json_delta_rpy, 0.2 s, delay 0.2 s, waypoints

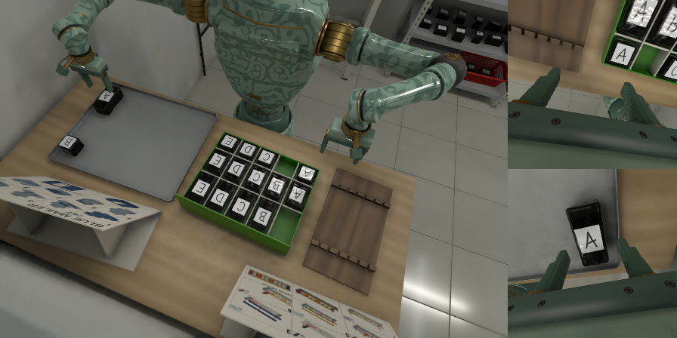R 415 -507 100, 1 0 -100, 11 -99 0, 70. L 415 360 180, 0 1 -100, 0 -100 -1, 89. Base. Camera 937 265 880, -47 -15 -87, -37 93 4

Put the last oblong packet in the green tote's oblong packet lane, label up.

{"right": {"position": {"x": -1.7, "y": 4.3, "z": -27.6}}, "left": {"position": {"x": 0.2, "y": -0.4, "z": -0.2}, "rotation": {"roll": -0.1, "pitch": 0.3, "yaw": -0.5}}, "base": {"forward": 0.3, "left": 0.0, "turn_left": 0.0}}
